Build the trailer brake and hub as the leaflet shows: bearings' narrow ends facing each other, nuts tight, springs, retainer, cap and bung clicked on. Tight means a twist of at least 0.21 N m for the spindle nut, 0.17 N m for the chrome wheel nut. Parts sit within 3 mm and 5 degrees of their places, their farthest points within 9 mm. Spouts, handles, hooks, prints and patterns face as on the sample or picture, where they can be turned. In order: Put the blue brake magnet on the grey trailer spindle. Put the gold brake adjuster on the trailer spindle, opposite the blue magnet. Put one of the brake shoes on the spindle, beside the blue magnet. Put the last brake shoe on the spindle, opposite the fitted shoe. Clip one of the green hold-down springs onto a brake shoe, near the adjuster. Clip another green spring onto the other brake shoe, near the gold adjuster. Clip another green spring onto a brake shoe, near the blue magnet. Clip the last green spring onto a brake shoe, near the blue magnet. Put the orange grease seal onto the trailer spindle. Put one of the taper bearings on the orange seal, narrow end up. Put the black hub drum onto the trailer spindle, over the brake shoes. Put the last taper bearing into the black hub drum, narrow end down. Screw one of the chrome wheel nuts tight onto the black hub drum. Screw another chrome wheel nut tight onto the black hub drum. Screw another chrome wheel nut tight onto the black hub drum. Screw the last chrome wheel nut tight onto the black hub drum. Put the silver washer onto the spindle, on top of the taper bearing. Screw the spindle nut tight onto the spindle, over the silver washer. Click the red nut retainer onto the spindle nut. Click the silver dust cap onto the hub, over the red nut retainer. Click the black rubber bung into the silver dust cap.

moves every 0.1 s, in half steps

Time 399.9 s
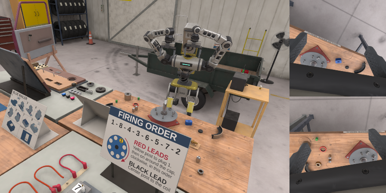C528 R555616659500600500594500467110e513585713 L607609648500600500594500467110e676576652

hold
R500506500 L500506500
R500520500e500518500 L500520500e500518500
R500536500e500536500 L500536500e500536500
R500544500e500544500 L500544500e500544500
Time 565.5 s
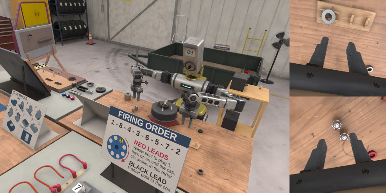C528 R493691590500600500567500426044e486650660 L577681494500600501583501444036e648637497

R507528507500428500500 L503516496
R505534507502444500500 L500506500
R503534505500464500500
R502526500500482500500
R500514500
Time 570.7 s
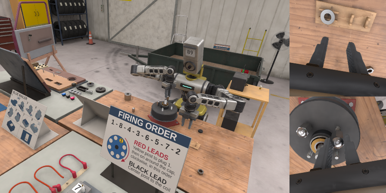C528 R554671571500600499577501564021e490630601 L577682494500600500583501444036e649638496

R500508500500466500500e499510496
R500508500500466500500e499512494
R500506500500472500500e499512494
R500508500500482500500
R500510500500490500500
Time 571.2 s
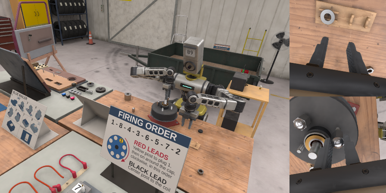C528 R554673571500600499558500581021e489633600 L577682494500600500583501444036e649638496

R500512500
R500520500
R500524500
R500520500
R500516500
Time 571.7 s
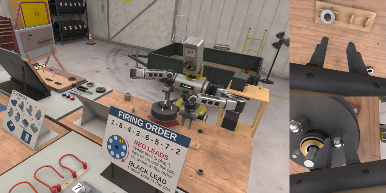C528 R554678571500600500558500582021e489636599 L577682494500600500583501444036e649638496

hold
hold
hold
R500504500500526500500e501490504
R500502500500554500500
R500502500500582500500
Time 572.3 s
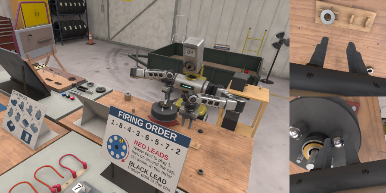C528 R554678571500600500572500569021e489635600 L577682494500600500583501444036e649638496

R500502500500602500500e501472514
R500502500500610500500
R500502502500610500500
R500502502500610500500e505470515
R500502502500610500500
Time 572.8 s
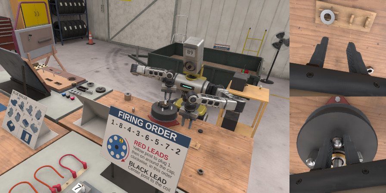C528 R554678571500600500597500475021e490627603 L577682494500600501583501444036e649638496

R500502502500610500500
R500502502500610500500e507470516
R500502502500610500500
R500502502500610500500e509470516
R500502502502610500500
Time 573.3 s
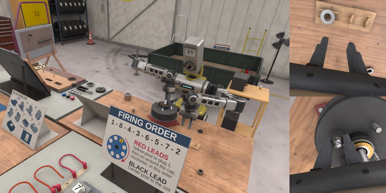C528 R554679571500600500527500404021e492619607 L577682494500600500583501444036e649638496

R500502502502610500500e512470514
R500502502500610500500
R500502502500610500500e513470517
R500502502500608500500
R500502502500608500500e518468515
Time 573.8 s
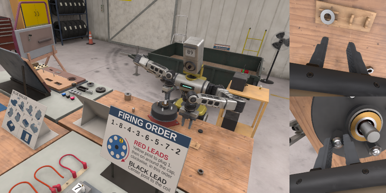C528 R554679571500600500430500428021e495611612 L577682494500600500583501444036e649638496

R500502502500610500500
R500502502502610500500e523466516
R500502502500610500500
R500502502500610500500
R500502502500610500500e529464517
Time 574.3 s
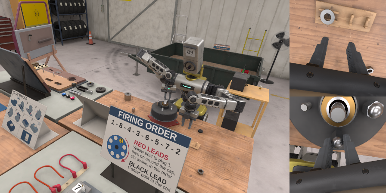C528 R554679571500600499403501524021e501603616 L577682494500600500583501444036e649638496

R500502502502610500500
R500502502502610500500e526474513
R500502502500610500500e509490504
R500502502500608500500e502496500
R500502502500604500500e504496501
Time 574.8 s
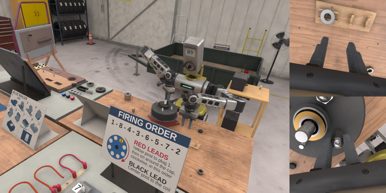C528 R554679571500600499473501596021e507597619 L577682494500600500583501444036e649638496

R500502502502586500500
R500502502502562500500
R500502502500534500500
hold
hold
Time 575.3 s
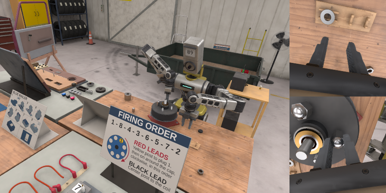C528 R554679571500600499522501598021e509595620 L577682494500600500583501444036e649638496

R500502502502498500510
hold
R500502500500500500500
R500500500
R500498500500494500500
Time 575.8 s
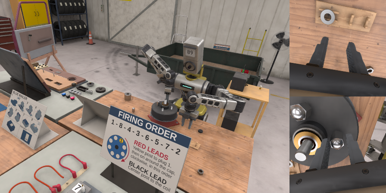C528 R554679571500600500522500598031e509595620 L577682494500600500583501444036e649638496

R500492500500472500500
R500488500500448500500
R500492500500420500500
R500498498500398500500
R500500498498390500500
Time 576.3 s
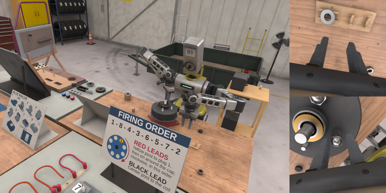C528 R554677571500600500463500593031e503601618 L577682494500600500583501444036e649638496

R500500500500388500500
R500500500500388500500e477532484
R500500500500388500500
R500500500500388500500
R500502500500388500500e481530482
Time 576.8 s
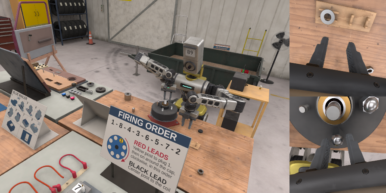C528 R554677571500600500401500513031e496610613 L577682494500600500583501444036e649638496

R500500500500388500500
R500500500500388500500
R500500500500390500500e488530486
R500500500500390500500
R500500500500388500500
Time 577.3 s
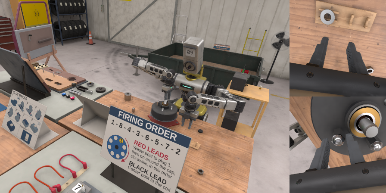C528 R554677571500600500441500420031e492619608 L577682494500600500583501444036e649639496

R500502500500388500500e491528484
R500502500500388500500
R500500500500388500500
R500500500500388500500e495526485
R500500500500388500500
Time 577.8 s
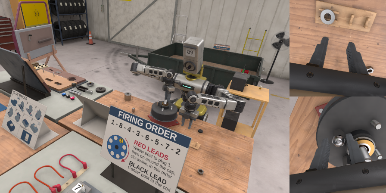C528 R554677571500600500542500409031e490627604 L577682494500600500583501444036e649638496

R500500500500388502500
R500500500500388502500e499526484
R500502500500388500500
R500504500502392500500
R500506500502406500500e498524487
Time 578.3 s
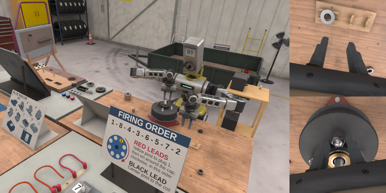C528 R554678571500600500600500492031e489636599 L577682494500600500583500444036e649638496

R500506500500428500500
R500504500498456500500
R500502500500478500468
hold
hold
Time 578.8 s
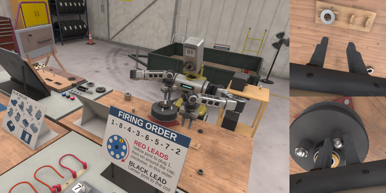C528 R554679571500600500595500530021e489638598 L577682494500600500583501444036e649638496

R500500500500500500500
R500500500500504500500
R500500500500526500500
R500502500500554500500
R500502500500582500500e502476511
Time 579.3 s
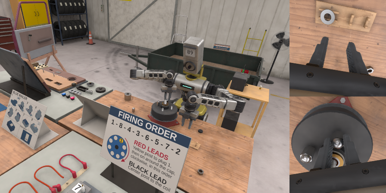C528 R554679571500600500600500502021e488637599 L577682494500600500583501444036e649638496

R500502500500602500500
R500502500500610500500
R498502500500612500500e503470515
R498502500500612500500
R498502500500612500500
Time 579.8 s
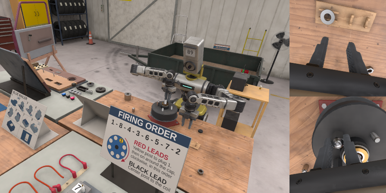C528 R554679571500600500552500415021e489629603 L577682494500600500583501444036e649638496

R498502502500612500500e505470517
R498502502500612500500
R498502502500612500500
R500502502500612500500e507470518
R500502502500612500500
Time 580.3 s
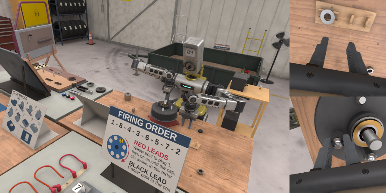C528 R554679571500600500450500413021e491621607 L577682494500600501583501444036e649638496

R500502502500612498500
R500502502500614498500e513468517
R500502502502614500500
R502502502502612500500
R501502504500612498500e515470517
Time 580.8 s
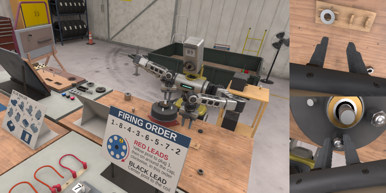C528 R554679571500600500400500503021e494613611 L577682494500600501583501444036e649638496

R501502504500612498500
R502500502502612498500
R504500503502612498500e525464517
R504502503500612500500
R504502503500612500500
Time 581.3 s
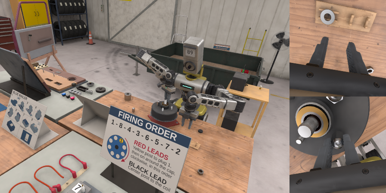C528 R554679571500600499455500589021e500604616 L577682494500600500583500444036e649638496

R502502502500612498500
R502502502500612498500e535462518
R504502503500608500500
R504502501500588500500
R502502500500562500500
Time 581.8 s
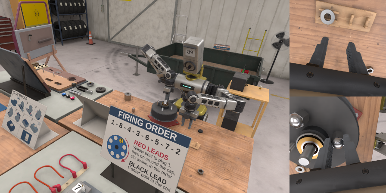C528 R554679571500600499545501589021e509595620 L577682494500600500583501444036e649638496

R500502500500534500500
hold
R500502500500500500500
hold
R502502500500498500510
hold
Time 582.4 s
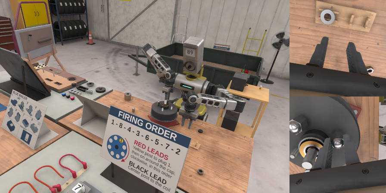C528 R554679571500600500554500584021e511593621 L577682494500600500583501444036e649638496

hold
R500500500
R500498500500494500500
R500494500500474500500
R500488500500448500500
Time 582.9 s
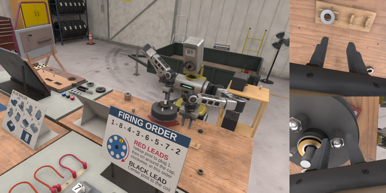C528 R554679571500600500546500589031e510594620 L577682494500600500583501444036e649638496

R500492500500418500500
R500498500500398500500
R498500500500390500500
R500500500500388500500e472532485
R500500500500388500500
